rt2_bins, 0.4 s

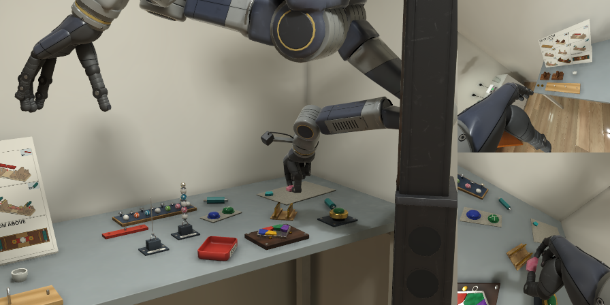R 209 -340 86, 0 0 -100, 41 -91 0, 17, tips 17 24 107, 17 68 108, 6 44 65, -10 42 57, -22 41 52. L 423 397 440, 0 0 -100, -100 0 0, 96, tips 15 12 123, 21 -106 124, 4 -106 125, -13 -107 122, -28 -104 102. Base. Camera -77 1244 586, 27 -93 -24, -96 -27 -3

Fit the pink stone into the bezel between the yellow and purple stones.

0 127 197 110 128 126 71 248 128 128 128 128 128 128 128 128 128 128 128 128 128 128 128 128 128 128 128 128 128 0 128 128 128 128 128 128 128 128 128 128 128 128 128 128 128 128 128 128
